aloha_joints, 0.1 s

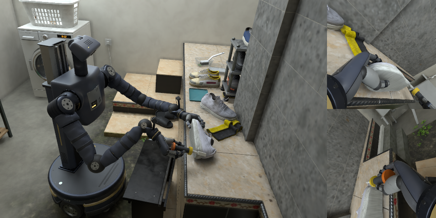R joints 39 14 -32 104 -14 -83 146, 687 -146 762, 91 37 -21, 26 -88 -40, 17, tips 16 31 124, 24 64 126, 6 62 125, -10 43 56, -22 42 51. L joints 38 28 -34 86 47 -17 81, 713 102 742, 40 -91 -8, -92 -40 -3, 53, tips 15 -11 124, 21 -78 125, 4 -82 125, -12 -79 122, -27 -77 109. Torso joints 400. Base. Camera 827 -1069 1564, -22 82 -53, 95 30 6
[0.663, 0.491, -0.593, 1.495, 0.815, -0.298, 1.422, 0.55, 0.015, -0.011, 0.124, 0.021, -0.078, 0.125, 0.004, -0.082, 0.125, -0.012, -0.079, 0.122, -0.027, -0.077, 0.109, 0.677, 0.243, -0.564, 1.812, -0.247, -1.441, 2.555, 0.18, 0.016, 0.031, 0.124, 0.024, 0.064, 0.126, 0.006, 0.062, 0.125, -0.010, 0.043, 0.056, -0.022, 0.042, 0.051, 0.400, 0.000, 0.000, 0.000]

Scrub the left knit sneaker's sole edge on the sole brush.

[0.665, 0.493, -0.601, 1.491, 0.823, -0.290, 1.418, 0.40, 0.015, -0.048, 0.116, 0.020, -0.057, 0.121, 0.005, -0.071, 0.122, -0.012, -0.074, 0.122, -0.027, -0.076, 0.109, 0.655, 0.251, -0.538, 1.847, -0.213, -1.450, 2.554, 0.02, 0.017, 0.041, 0.121, 0.022, 0.052, 0.122, 0.006, 0.056, 0.123, -0.010, 0.043, 0.055, -0.022, 0.042, 0.052, 0.400, 0.000, 0.000, 0.000]
